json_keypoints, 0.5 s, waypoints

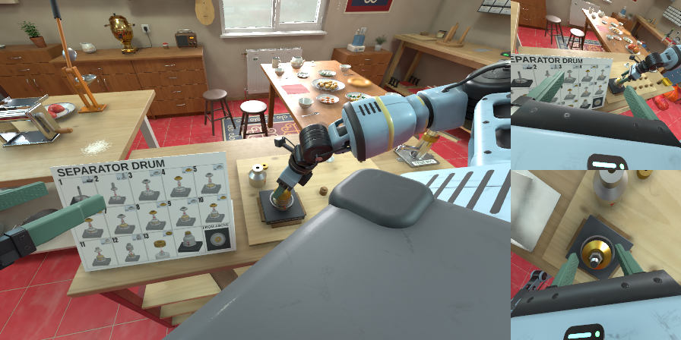R 396 -371 113, 30 10 -95, 30 -95 0, 68. L 415 55 376, 49 -79 -38, -82 -57 12, 110. Base. Head -38 44. Camera 128 -51 584, 57 -44 -69, -62 -79 0
{"right": {"points": [359.6, -382.5, 227.3, 382.3, -328.9, 113.6, 409.0, -412.5, 113.4]}, "left": {"points": [356.8, 148.9, 421.6, 362.4, 17.9, 383.9, 468.5, 91.4, 368.2]}, "base": [0.0, 0.0, 0.000], "head": [-0.664, 0.766]}

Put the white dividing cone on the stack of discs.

{"right": {"points": [364.5, -435.1, 290.0, 400.3, -390.2, 177.4, 410.2, -469.3, 177.2]}, "left": {"points": [356.6, 148.9, 421.7, 362.2, 17.9, 384.0, 468.2, 91.4, 368.3]}}
